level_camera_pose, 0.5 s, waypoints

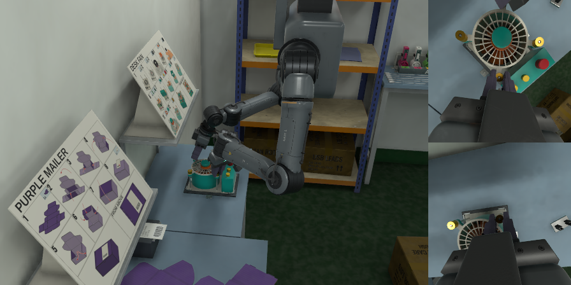R -84 1029 1627, -37 93 5, 12 0 99, 18. L 8 1030 1499, -18 93 33, 87 -1 50, 17. Base. Camera 1134, 0 51 86, 100 0 0
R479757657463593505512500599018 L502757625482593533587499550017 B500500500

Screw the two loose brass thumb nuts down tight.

R479757657463593508519500598012 L502757624484593534591500542011
